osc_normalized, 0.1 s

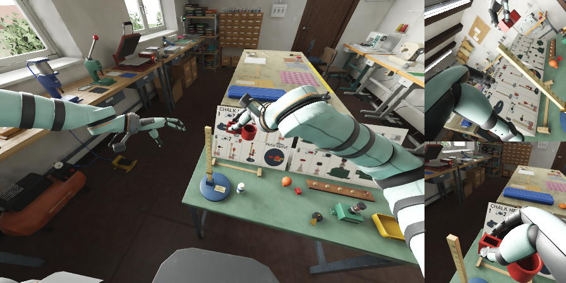R 442 2 405, 11 63 -77, 99 -17 0, 14, tips 14 26 105, 17 53 105, 4 52 106. L 450 212 327, 24 -38 -89, -47 76 -45, 81, tips 13 10 103, 18 -89 104, 3 -89 105. Base. Camera 100 13 666, 71 11 -70, 14 -99 -1

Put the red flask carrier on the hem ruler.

[0.021, 0.100, 0.018, -0.004, 0.003, 0.005, 0.99, 0.000, 0.000, 0.000, 0.000, 0.000, 0.000, 0.000, 0.000, 0.000, 0.000, 0.002, 0.000, 0.000, 0.000, 0.000, -1.00, 0.000, 0.000, 0.000, 0.000, 0.000, 0.000, 0.000, 0.000, 0.000, 0.000, 0.000, 0.000]
